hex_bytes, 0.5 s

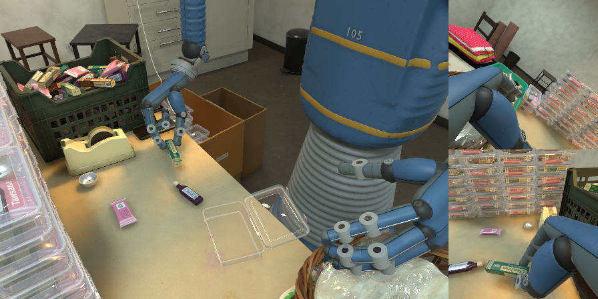R -176 641 900, 18 85 -50, -94 0 -33, 6, tips 27 52 198, 29 98 200, 11 70 110, -18 65 97. L 209 441 435, -85 40 35, 37 -4 93, 154, tips 26 17 196, 37 -167 199, 7 -168 200, -22 -169 194. Camera 703, 0 60 80, 100 0 0

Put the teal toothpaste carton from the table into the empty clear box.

D2A706799767783917FFF8098577E980D7AA7E28038117B37FF81F7B47FD8017F7800800800000800800800800800800800800800800800800
